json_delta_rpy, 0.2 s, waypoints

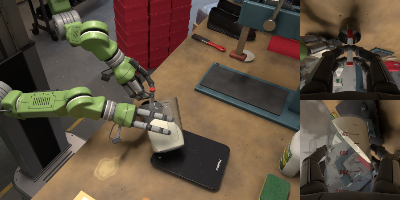R 620 28 110, 84 45 -30, -50 44 -74, 103, tips 18 -61 148, 18 58 147, -18 63 147, -18 -62 147. L 514 110 122, 56 23 -80, -38 92 0, 0, tips 18 8 146, 18 -5 146, -18 -15 147, -18 14 146. Camera 861 -443 752, -36 60 -71, 85 53 1

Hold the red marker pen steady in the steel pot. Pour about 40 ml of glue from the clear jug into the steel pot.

{"right": {"position": {"x": -0.4, "y": 2.7, "z": -2.4}, "rotation": {"roll": -1.8, "pitch": -1.5, "yaw": -1.2}, "grip": 0.70, "thumb": {"thumb_x": 0.0, "thumb_y": 34.2, "thumb_z": -0.7}, "index": {"index_x": 0.0, "index_y": -53.7, "index_z": -7.0}, "middle": {"middle_x": 0.0, "middle_y": -55.0, "middle_z": -4.0}, "ring": {"ring_x": 0.0, "ring_y": 56.3, "ring_z": -5.7}}, "left": {"position": {"x": -0.7, "y": -0.4, "z": 0.4}, "rotation": {"roll": -0.4, "pitch": 0.4, "yaw": 0.8}, "thumb": {"thumb_x": 0.0, "thumb_y": -3.0, "thumb_z": -0.9}, "index": {"index_x": 0.0, "index_y": 4.4, "index_z": -1.7}, "middle": {"middle_x": 0.0, "middle_y": 6.1, "middle_z": -1.9}, "ring": {"ring_x": 0.0, "ring_y": -6.0, "ring_z": -1.9}}}
